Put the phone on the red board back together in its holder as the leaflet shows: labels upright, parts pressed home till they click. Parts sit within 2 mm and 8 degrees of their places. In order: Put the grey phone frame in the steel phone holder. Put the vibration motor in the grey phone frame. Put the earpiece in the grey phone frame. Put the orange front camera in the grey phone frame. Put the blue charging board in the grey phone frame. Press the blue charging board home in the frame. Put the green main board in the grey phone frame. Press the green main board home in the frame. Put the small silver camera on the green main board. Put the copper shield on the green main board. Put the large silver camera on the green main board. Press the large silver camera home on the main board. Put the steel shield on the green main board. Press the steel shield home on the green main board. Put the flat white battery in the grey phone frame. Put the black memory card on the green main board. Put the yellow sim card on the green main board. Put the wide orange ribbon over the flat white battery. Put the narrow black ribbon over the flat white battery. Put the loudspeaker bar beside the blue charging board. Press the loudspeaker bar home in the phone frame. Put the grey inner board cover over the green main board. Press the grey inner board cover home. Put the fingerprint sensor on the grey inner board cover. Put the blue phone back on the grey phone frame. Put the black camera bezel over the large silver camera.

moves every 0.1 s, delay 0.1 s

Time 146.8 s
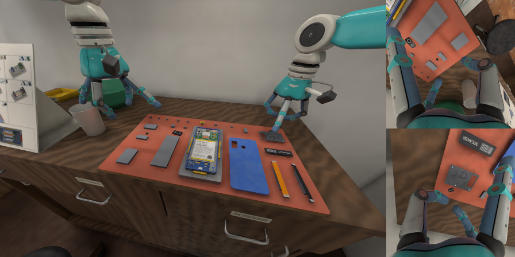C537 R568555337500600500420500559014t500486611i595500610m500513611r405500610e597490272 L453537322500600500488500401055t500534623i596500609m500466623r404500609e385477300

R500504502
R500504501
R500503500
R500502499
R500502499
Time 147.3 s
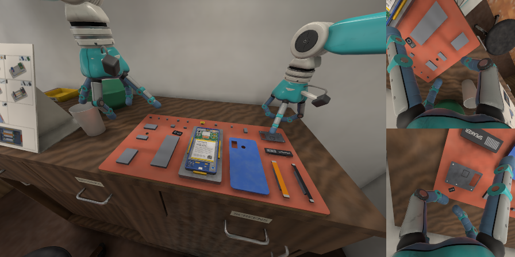C537 R568558339500600500420500559014t500486611i595500610m500513611r405500610e595492273 L453537322500600500488500401055t500534623i596500609m500466623r404500609e385477300

hold
hold
hold
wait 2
R500508499
R499518498500499500500
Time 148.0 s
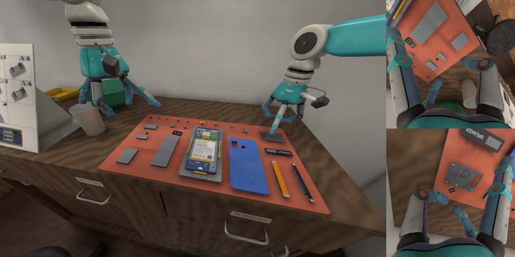C537 R568559339500600500420500559014t500486611i595500610m500513611r405500610e594492273 L453537322500600500488500401055t500534623i596500609m500466623r404500609e385477300

R499522498
R499519499500499500500
R499515498500499500500
R500509499
R500503499
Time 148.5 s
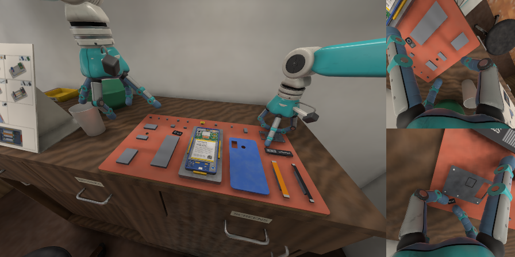C537 R568569338500600500419500558014t500486611i595500610m500513611r405500610e591497272 L453537322500600500488500401055t500534623i596500609m500466623r404500609e385477300

hold
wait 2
Rt500505500m500496500
hold
Rt500505500m500495500
Rt500505500m500495500
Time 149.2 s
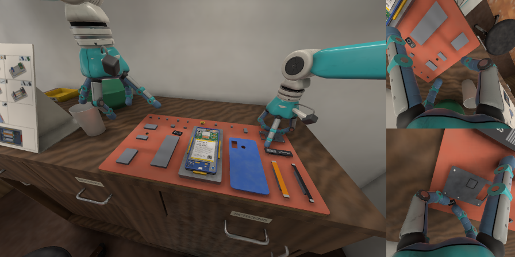C537 R568570338500600500418500558008t500489611i595500610m500511611r405500610e590498272 L453537322500600500488500401055t500534623i596500609m500466623r404500609e385477300

Rt500501500m500499500
Rt500502498i500500499m500496497r499500499
Rt500503496i498500502m500494495r502500502
Ri496500504r505500504
Rt500505497i495500504m500494496r505500504
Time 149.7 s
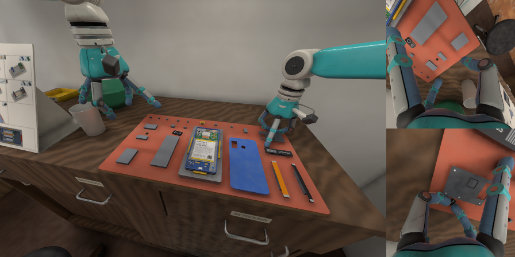C537 R568570338500600500418500558006t500490611i593500612m500510611r406500611e590498272 L453537322500600500488500401055t500534623i596500609m500466623r404500609e385477300

Rr505500504
Ri495500504r505500503
hold
hold
R500497500r505500503
R500494500r506500503
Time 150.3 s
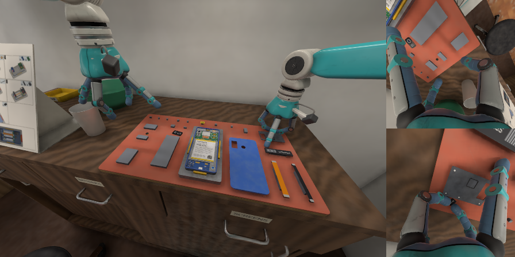C537 R567570338500600500419500558006t500491612i591500613m500510611r414500616e590498272 L453537322500600500488500401055t500534623i596500609m500466623r404500609e385477300

R499490499500501500500
R495487498500503500500e504492502
R486484496500509500500
R476483493500516500500
R462485490500524500500
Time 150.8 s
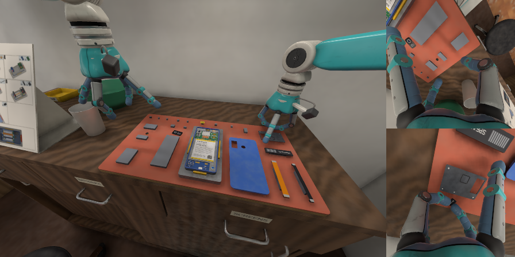C537 R566566338500600499421500561006t500491612i587500616m500510611r420500619e592495273 L453537322500600500488500401055t500534623i596500609m500466623r404500609e385477300

R452487487501530500500
R448491486500533500500
R447494486500535500500
R446496485500536500500
R448498485500534500500e470504505
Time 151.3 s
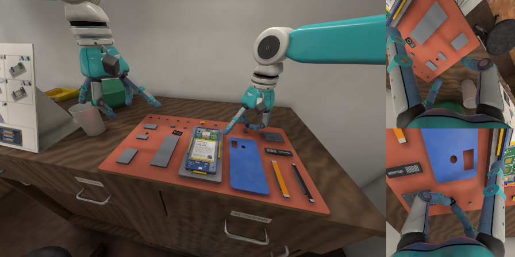C537 R540560332500600500467500594006t500491612i587500616m500510611r420500620e584496275 L453537322500600500488500401055t500534623i596500609m500466623r404500609e385477300

R452500486500531501500
R460503489500527501500
R473506492500518500500
R485507495500510500500
R495505497
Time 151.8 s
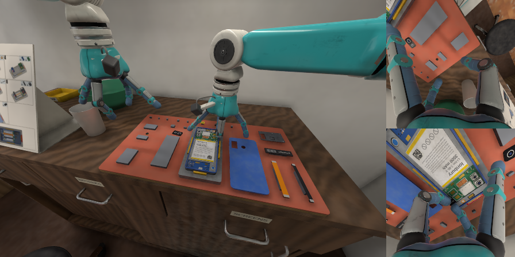C537 R517562326500600500517500598006t500491612i587500616m500510611r420500620e569499276 L453537322500600500488500401055t500534623i596500609m500466623r404500609e385477300

R499501499
hold
hold
hold
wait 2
R499501499501497499500
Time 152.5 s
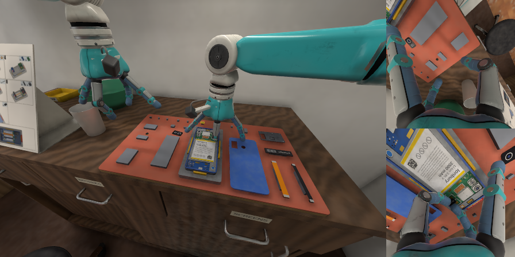C537 R516563325500600500521500598006t500491612i587500616m500510611r420500620e568500276 L453537322500600500488500401055t500534623i596500609m500466623r404500609e385477300

R499503498502493499500
R499502498
R500500498500498500500
R500499499
hold
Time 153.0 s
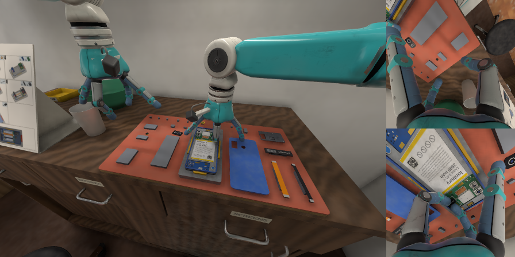C537 R516564325500600501514498599006t500491612i587500616m500510611r420500620e568501276 L453537322500600500488500401055t500534623i596500609m500466623r404500609e385477300

hold
hold
R500499499500501500500
R500500499
R500501499
R500501499
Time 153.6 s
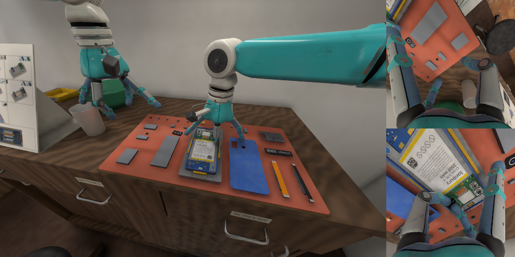C537 R516565325500600501515499599006t500491612i587500616m500510611r420500620e568501276 L453537322500600500488500401055t500534623i596500609m500466623r404500609e385477300

hold
hold
R500499499
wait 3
Rt500502499m500497498
Rt500500499m500499500
Rt500498500m500502500
Rt500497500m500503500
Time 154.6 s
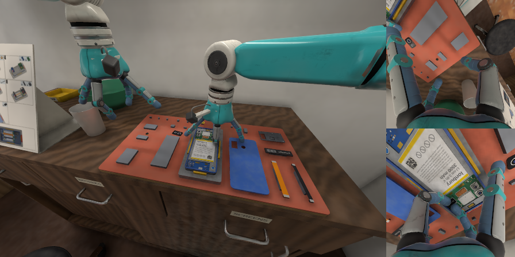C537 R516565325500600501515499599006t500491612i587500616m500510612r420500620e568501276 L453537322500600500488500401055t500534623i596500609m500466623r404500609e385477300

Rt500495500i501500499m500505500r498500499
Ri505500496m500503500r492500495
Rr491500495
Ri504500497
Ri504500497r495500497
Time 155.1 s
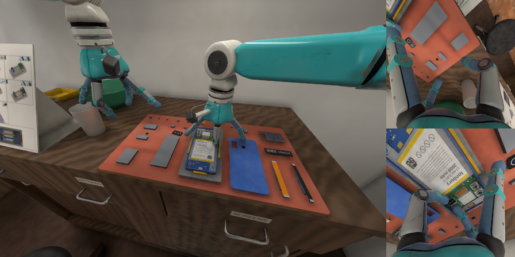C537 R516565325500600501515499599015t500486611i589500615m500514612r415500616e568501276 L453537322500600500488500401055t500534623i596500609m500466623r404500609e385477300

hold
Rt500499501r499500499
R500498499
R500497499i501500499
R500496499
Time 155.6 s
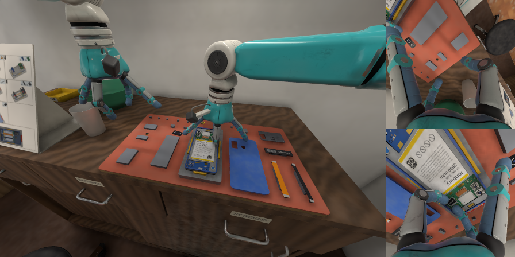C537 R516565325500600501515499599015t500486611i592500612m500514612r410500614e568501276 L453537322500600500488500401055t500534623i596500609m500466623r404500609e385477300

R500493499i502500499r498500499
R500489499i503500497r496500497
R500487499t500501500i504500497r495500496
R500487499i503500497
R500490499i502500498r497500498
